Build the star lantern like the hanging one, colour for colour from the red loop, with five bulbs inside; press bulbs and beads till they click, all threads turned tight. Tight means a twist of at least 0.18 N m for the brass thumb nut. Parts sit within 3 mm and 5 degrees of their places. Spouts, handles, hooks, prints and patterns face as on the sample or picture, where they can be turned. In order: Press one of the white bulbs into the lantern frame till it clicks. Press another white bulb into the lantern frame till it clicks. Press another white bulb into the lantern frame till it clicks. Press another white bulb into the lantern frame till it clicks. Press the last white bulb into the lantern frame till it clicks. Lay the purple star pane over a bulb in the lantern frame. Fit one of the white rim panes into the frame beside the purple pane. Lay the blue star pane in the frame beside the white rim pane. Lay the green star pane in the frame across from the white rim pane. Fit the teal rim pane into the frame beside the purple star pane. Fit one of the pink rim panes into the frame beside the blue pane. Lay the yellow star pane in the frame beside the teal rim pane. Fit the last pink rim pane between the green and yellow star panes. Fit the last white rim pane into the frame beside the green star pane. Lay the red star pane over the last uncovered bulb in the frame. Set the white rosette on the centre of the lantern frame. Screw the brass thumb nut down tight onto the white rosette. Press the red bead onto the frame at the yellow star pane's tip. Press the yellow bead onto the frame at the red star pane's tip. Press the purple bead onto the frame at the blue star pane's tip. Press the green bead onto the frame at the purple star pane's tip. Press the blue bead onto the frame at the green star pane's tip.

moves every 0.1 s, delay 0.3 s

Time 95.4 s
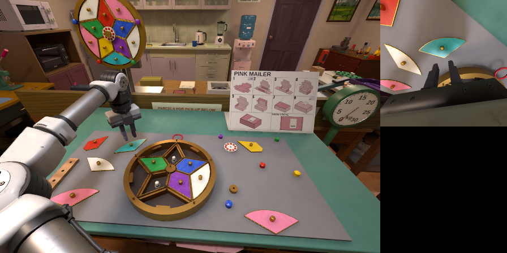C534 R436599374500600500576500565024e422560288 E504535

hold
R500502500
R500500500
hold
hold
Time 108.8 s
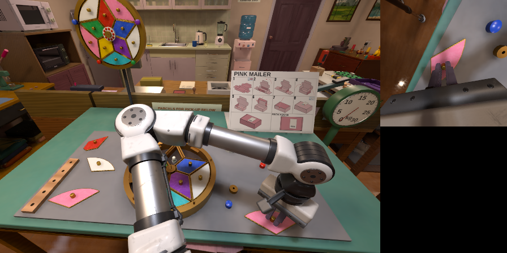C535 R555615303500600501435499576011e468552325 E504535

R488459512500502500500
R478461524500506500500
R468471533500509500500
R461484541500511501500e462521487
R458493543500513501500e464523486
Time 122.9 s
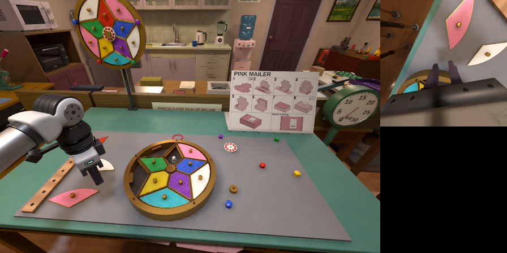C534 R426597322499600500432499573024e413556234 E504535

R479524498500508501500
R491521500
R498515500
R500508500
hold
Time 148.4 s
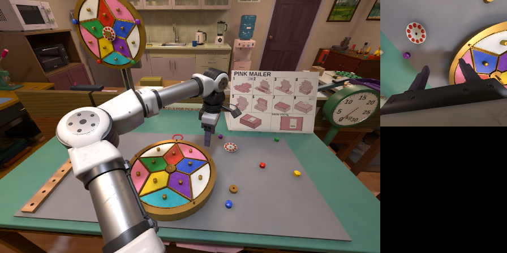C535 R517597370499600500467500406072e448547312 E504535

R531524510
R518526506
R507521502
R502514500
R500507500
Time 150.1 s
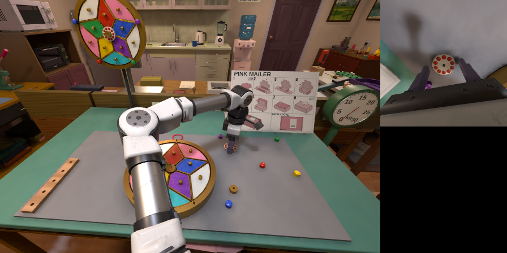C535 R542614377500600501467500406072e467555326 E504535

R500500500500501500496
hold
hold
hold
R500500500500500500496
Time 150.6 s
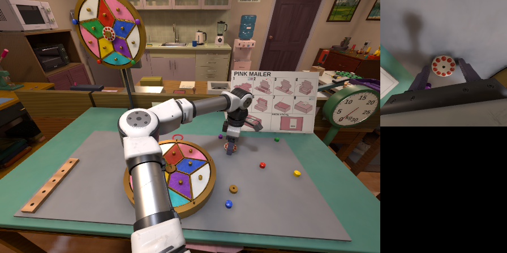C535 R542615377499600501466500406072e467556326 E504535

hold
R500500500500500500496
hold
R500500500500500500496
hold
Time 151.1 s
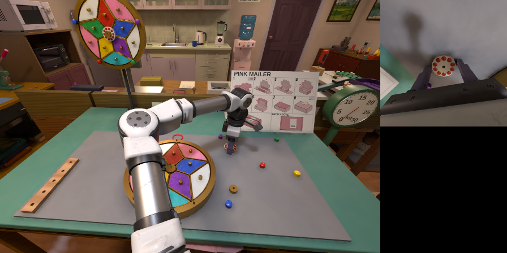C535 R542615377499600501466500406064e467556326 E504535

R500500500500500500496
hold
R500500500500500500496
hold
hold
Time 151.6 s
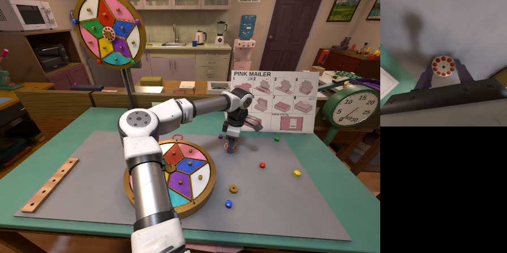C535 R542615377499600501466500406053e467556326 E504535

hold
R500493500
R499485500
R496471498e498490496
R491462495
R480459488500501500500
R469464482500502500500
R459475476500503500500
R455486473
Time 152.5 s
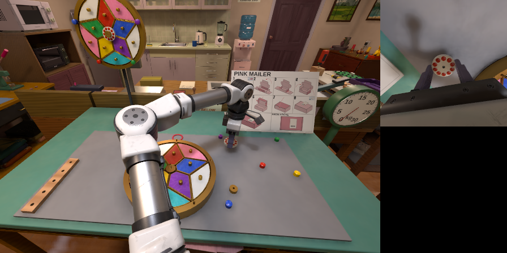C535 R540605376500600501466500406053e466552324 E504535

R452495472499503500500
R452498472499503501500
R452500472499503501500e459504465
R452500471499502500500e461506463
R452500471499502500500e462508460
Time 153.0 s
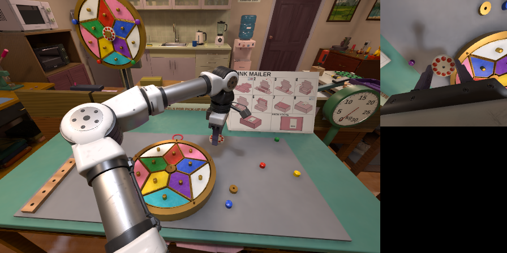C535 R521594365500600501462501407053e448545311 E504535

R452500472500503500500
R454500473500503500500
R457501475499502500500
R465504479499502500500
R474507484
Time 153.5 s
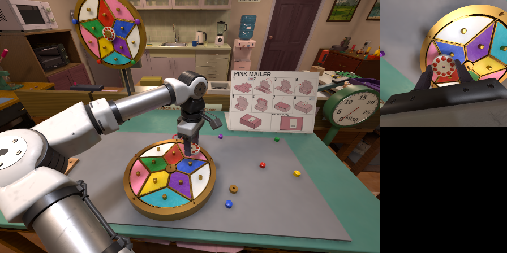C535 R497594351499600501458500409053e428548291 E504535

R486509491
R495509497
R500506500500500501500
R500503501
hold
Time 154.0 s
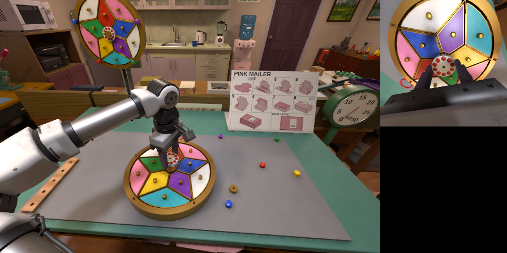C534 R481596341500600500455500411053e419552276 E504535

hold
hold
R500505500
R500510499
R500514499
R500514500
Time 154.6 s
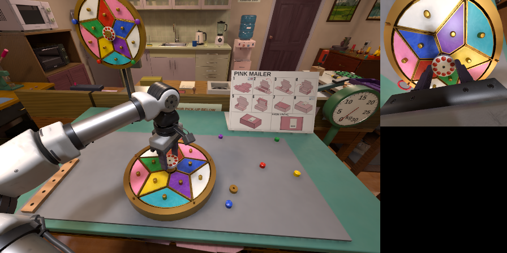C535 R481598341499600500455500411053e419552276 E504535

R500513500
R501511500
R500506500
hold
hold
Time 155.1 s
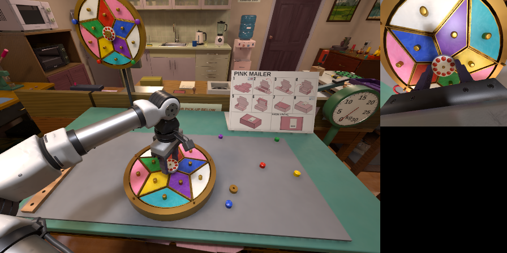C535 R480604341499600500455500411053e418555276 E504535

R500501500500501500513
hold
R500501500500500500500
hold
hold
hold
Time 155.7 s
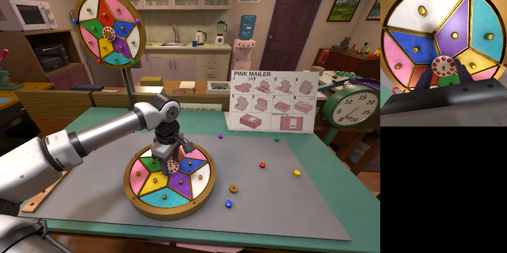C534 R481605341499600500455500411053e418555276 E504535

R500497500
R500490500
R507482498e503494504
R520477494500501500500
R536481491500501500474
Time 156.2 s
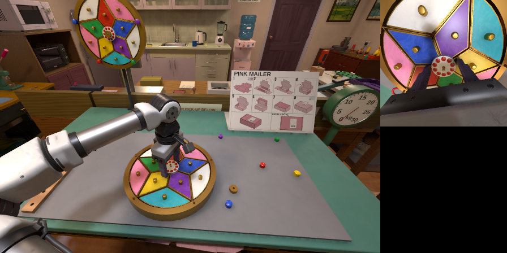C535 R481605341499600500455500411066e418555276 E504535

R548490488500501500500
R554497486500501500500
R556500484500502500500
R556501484e525497537
R556502485500502499500e527507542
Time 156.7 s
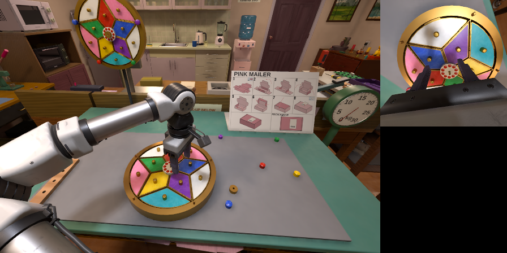C534 R493597338499600501454500411066e422550282 E504535

R554506486e530505540
R550512487e533497535
R541520489500501500500
R527526492
R513525496
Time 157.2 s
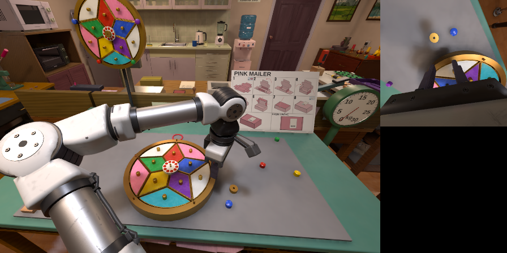C535 R519597331499600501452500412040e436547301 E504535

R504518498
R501511500
hold
R500502500
hold
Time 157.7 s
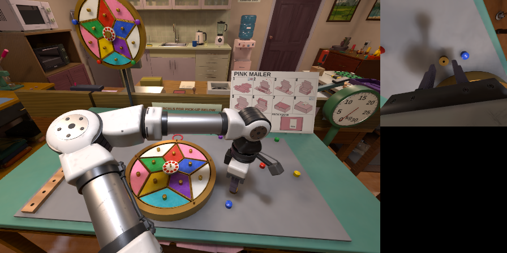C535 R534609327499600501451500413040e445548310 E504535

hold
R500506500
R500512500
R500514500
R500511500
R500506500
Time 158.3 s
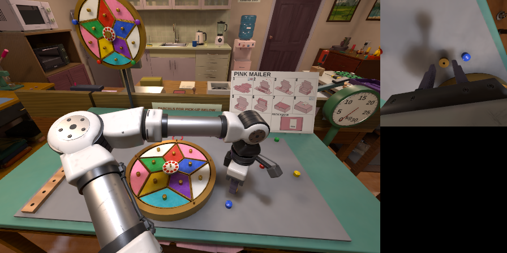C535 R534611327499600501451500413040e445549310 E504535

R500503500
hold
hold
R500500500500500500496
hold
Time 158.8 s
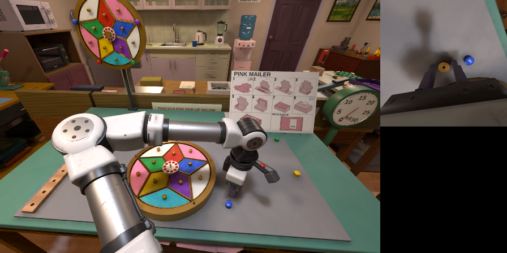C535 R534616327499600501451500413040e445550311 E504535

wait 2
R500500500500500500496
hold
R500500500500500500496
hold
R500500500500500500496
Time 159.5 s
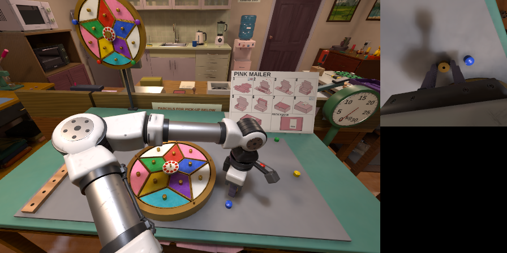C535 R534616327499600501451500413033e445550311 E504535

hold
R500500500500500500496
hold
R500500500500501500496
hold
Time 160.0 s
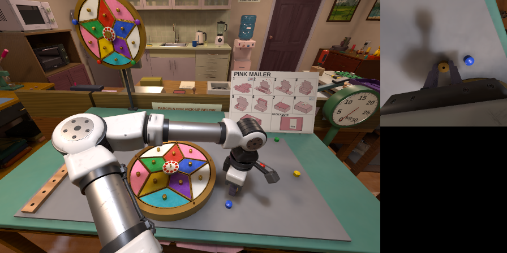C535 R534616327499600501451500413025e445550311 E504535

hold
R500492500500499500505
R499482500
R494467502500497500500
R488457503500493500500e491486484
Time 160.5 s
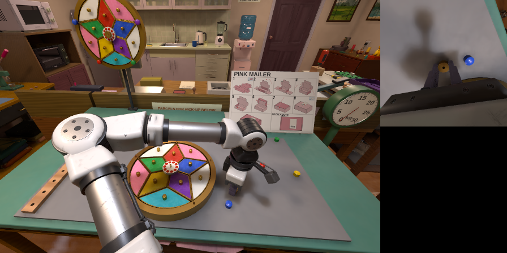C535 R534616327499600501450500413024e445550311 E504535

R475456507500487500500e482487476
R462463511500482500500
R451475514499479500500
R446487515499479500500
R443496515500479500500e471507463
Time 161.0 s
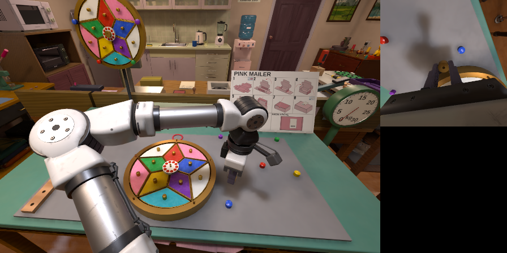C534 R529600328499600501459501409024e441545305 E504535

R442499516500479500500
R443500515500479501500
R446501515500481501500
R454504513501485501500
R463508510500490500500
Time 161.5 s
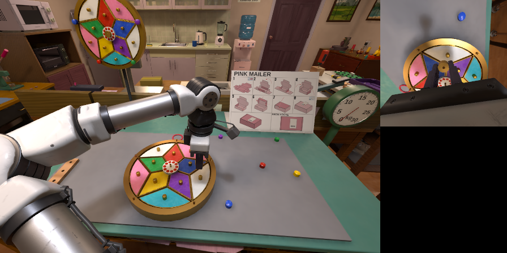C535 R502593335500600500494500400024e426545286 E504535

R478510506500495500500
R492511503
R499508500
R501504500
R500501500e499503501
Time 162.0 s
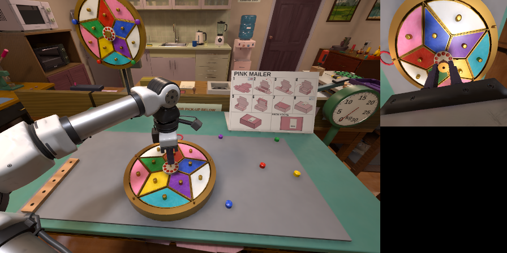C535 R481595341499600500517500401024e420548274 E504535

Re499504502
hold
hold
R500503500
R500507500
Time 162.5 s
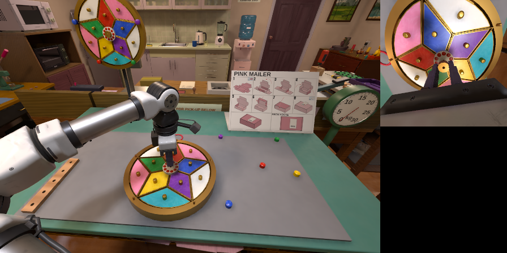C534 R480598341499600500517500402024e419550275 E504535

R500509500
R500508500
R500507499
R500507500500503500500
R500504500500521500500
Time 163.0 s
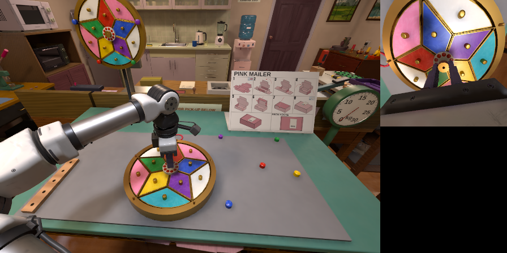C535 R481600341499600500517500402024e419550275 E504535

R500502500500542501500
R500500500500554501500
R500500500500556500500
R500500500500556500500e499508503
R500500500500557500500
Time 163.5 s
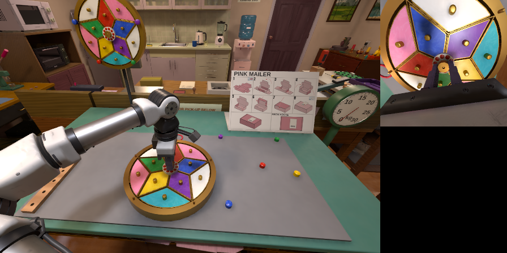C535 R481602341499600500499500400024e418554276 E504535

R500500500500557500500e500504502
R500500500500556500500e500500500
R500500500500556500500
R500500500500556500500e500496498
R500500500500557500500
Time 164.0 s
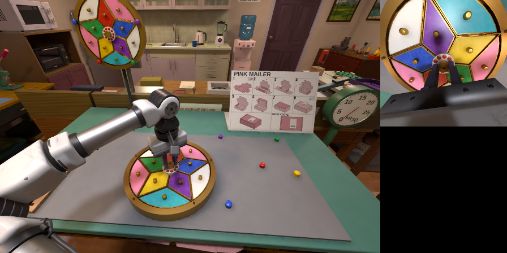C534 R480602341499600500417499445024e417560278 E504535

R500500500500557500500e501494498
R500500500500557500500e500499499
R500500500500556500500e500500500
R500500500500556500500e500498499
R500500500500556500500
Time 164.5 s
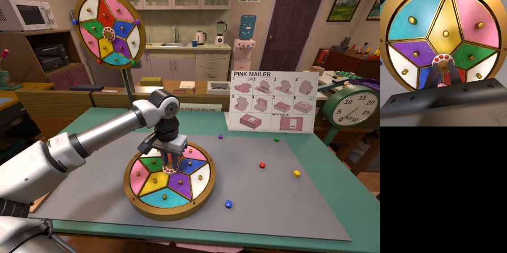C535 R481603341499600500412499547024e417560278 E504535

R500500500500557500500e500500500
R500500500500557500500e500500500
R500500500500557501500e500499500
R500500500500556500500e501498500
R500500500500556500500
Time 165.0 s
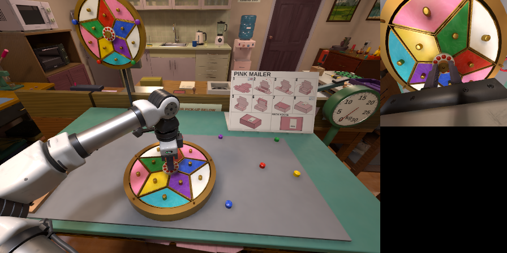C535 R481603341499600500490500600024e417560278 E504535

R500500500500556500500e501496499
R500500500500557500500e500500500
R500500500500557500500e500501501
R500500500500557500500e501499501
R500500500500557500500
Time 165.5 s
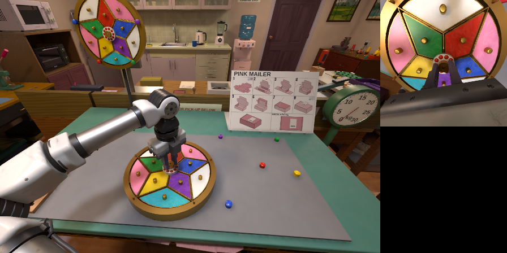C534 R480603341499600500570500571024e417560278 E504535

R500500500500556500500
R500500500500553500500
R500500500500535500500
hold
hold
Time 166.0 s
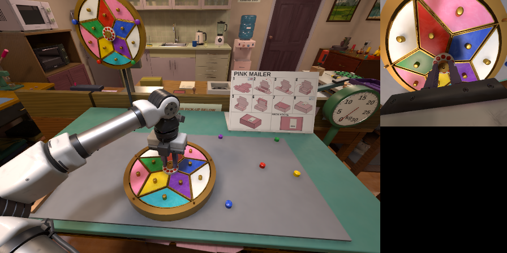C535 R480603341499600500596501471024e417562279 E504535

hold
R500500500500500500511
hold
hold
hold
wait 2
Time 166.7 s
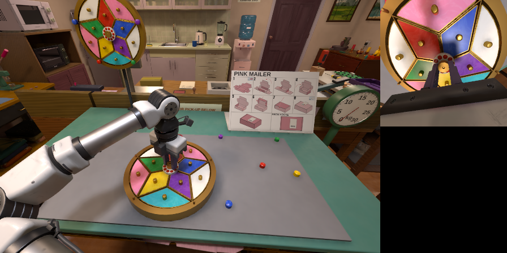C535 R481603341499600500582501443024e417566280 E504535

R500500500500489500500e500493497
R500500500500468500500
R500500500500451500500
R500500500500444500500
R500500500500443500500
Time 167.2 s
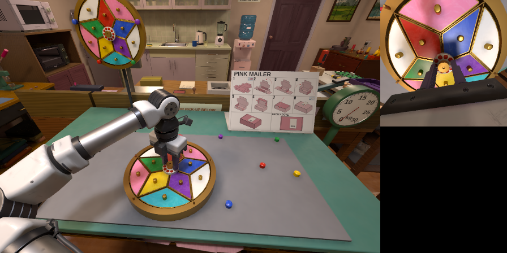C535 R481603341499600500585501447035e417565280 E504535

R500500500500443500500
R500500500500444500500e504476491
R500500500500444500500
R500499500500444500500e503488496
R500500500500443500500e501496498
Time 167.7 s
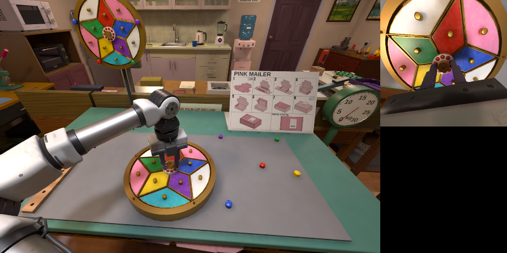C534 R481603341499600500590501544035e418555277 E504535

R500500500500443500500e498504500
R500500500500443500500e500499499
R500500500501444500500e499504501
R499500500500444500500e500499499
R500500500500444500500e500498499
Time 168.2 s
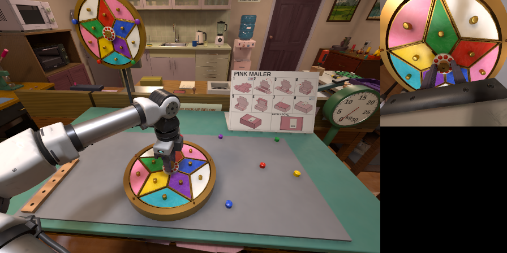C535 R481603341499600500522500597035e419549274 E504535

R500499500500443500500e500498499
R501500500500443500500e500501501
R500500500500444500500e499502500
R500500500500444500500e500501500
R500499500501444500500e499503500
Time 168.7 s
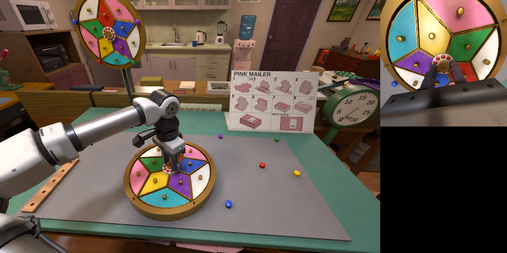C534 R480603341499600500432499573035e419549274 E504535

R500500500500443500500
R500500500500443500500e500500500
R500500500500443500500e501498500
R500500500500444500500e498505501
R499500500500444500500e501498500
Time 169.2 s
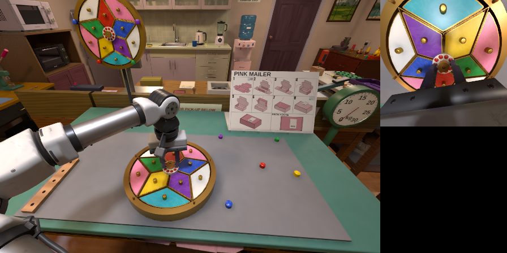C535 R481603341499600500403499474035e419549274 E504535

R500500500500444500500e499505502
R500500500500443500500
R501500500500443500500e502495499
R500500500500455500500e500502501
R500500500500476500500
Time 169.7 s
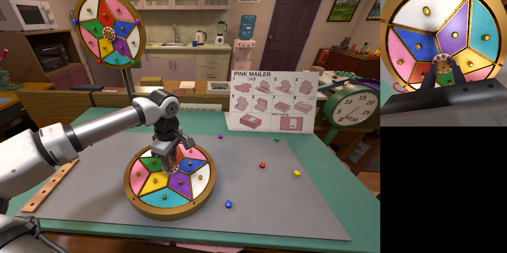C534 R480602341499600500468500405035e419549274 E504535

hold
hold
R500500500500501500496
R500500500
hold
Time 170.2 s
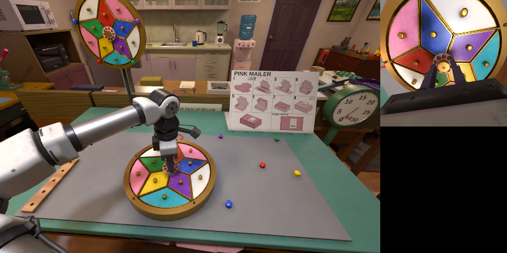C535 R480602341499600500518501402035e419549274 E504535

hold
R500500500500500500496
hold
R500500500500500500496
hold
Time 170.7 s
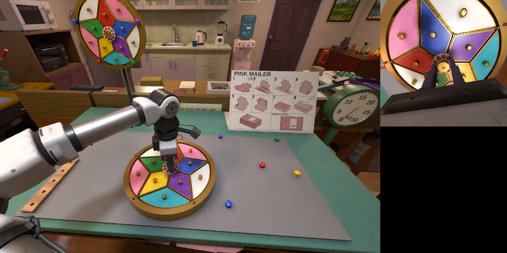C535 R481602341499600500518501402027e419549274 E504535

R500500500500500500496
hold
R500500500500512500496
R500500500500533500500
R500500500500550500500e495522508
R500500500500556500500
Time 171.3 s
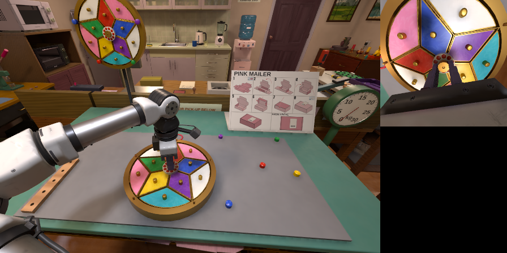C535 R481602341499600500517501401024e419549274 E504535

R500500500500557500500
R500500500500557500500e499509503
R500500500500557500500e500504502
R500500500500557500500e500500500
R500500500500557500500e500499500
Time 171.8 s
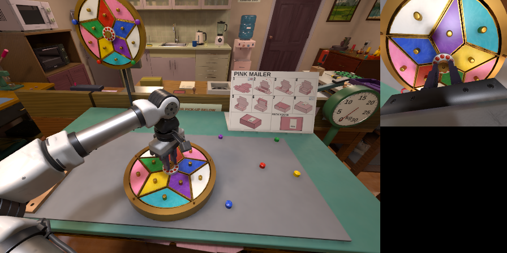C535 R480603341499600500435500424024e417558277 E504535

R500500500500558500500
R500500500500558500500e501496499
R500500500500557500500
R500500500500557500500e501494498
R500500500500557500500e500500500
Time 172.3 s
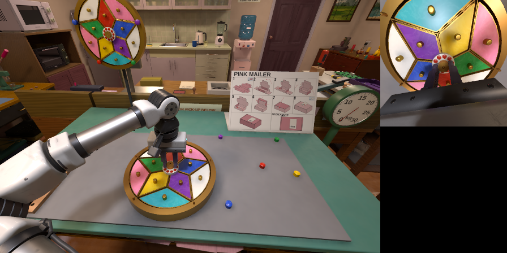C535 R480603341499600500401499513024e417560278 E504535

R500500500500557500500
R500500500500558500500e500501501
R500500500500558500500
R500500500500557500500e500496498
R500500500500557500500e500499499
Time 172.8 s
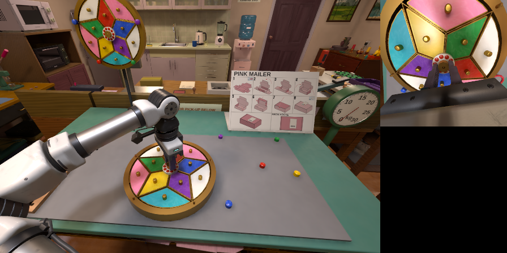C535 R481603341499600500456500590024e417560278 E504535

R500500500500557500500e500498499
R500500500500557500500e500498499
R500500500500558500500e500500500
R500500500500558500500e500498499
R500500500500557500500e500502501
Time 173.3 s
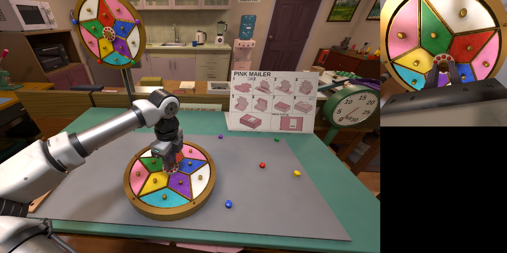C535 R481603341499600500552500586024e417560278 E504535

R500500500500557500500e500497499
R500500500500557500500e500500500
R500500500500558500500
R500500500500558500500
R500500500500546500500
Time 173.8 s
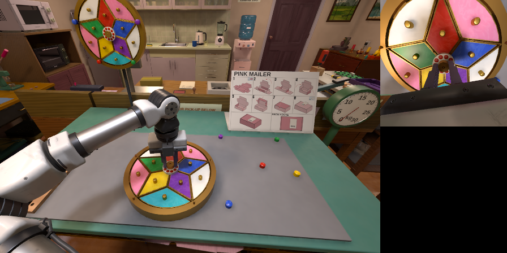C535 R481603341499600500600501503024e417560278 E504535

R500500500500524500500
hold
hold
R500500500500500500511
hold
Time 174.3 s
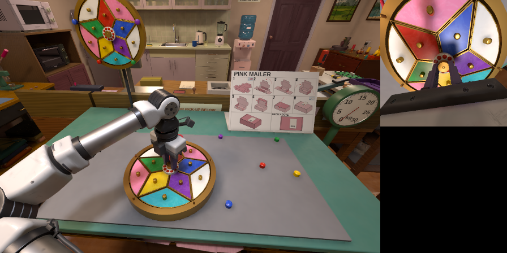C535 R480603341499600500577501437024e417565280 E504535

hold
hold
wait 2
R500500500500496500500
R500500500500478500500e501488496
R500500500500458500500
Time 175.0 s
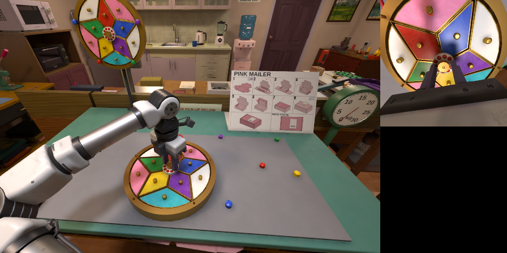C535 R480603341499600500577501437035e417565280 E504535

R500500500500446500500
R500500500500444500500
R500500500500444500500
R500500500501443500500
R500500500500443500500
